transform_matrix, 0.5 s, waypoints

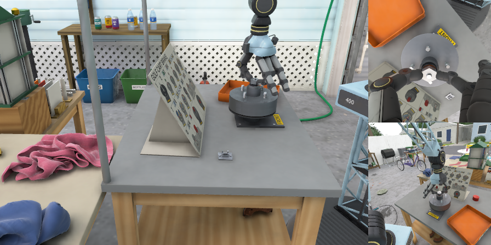R 456 -242 157, -1 -3 -100, -22 98 -2, 26, tips 0 -27 157, 30 117 163, 0 23 159, -30 118 163. Base. Camera 1135 708 555, -35 -83 -44, -92 39 -1
matrix: -0.975 -0.220 -0.013 0.456 -0.220 0.975 -0.028 -0.242 0.019 -0.024 -1.000 0.157; gripper: 0.026; thumb: 0.000 -0.027 0.157; index: 0.030 0.117 0.163; middle: 0.000 0.023 0.159; ring: -0.030 0.118 0.163
base: 0.000 0.000 0.000

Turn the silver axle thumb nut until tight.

matrix: -0.821 0.571 -0.013 0.457 0.571 0.821 -0.024 -0.242 -0.004 -0.027 -1.000 0.158; gripper: 0.011; thumb: 0.000 -0.015 0.152; index: 0.030 0.101 0.174; middle: 0.000 0.002 0.149; ring: -0.030 0.105 0.172
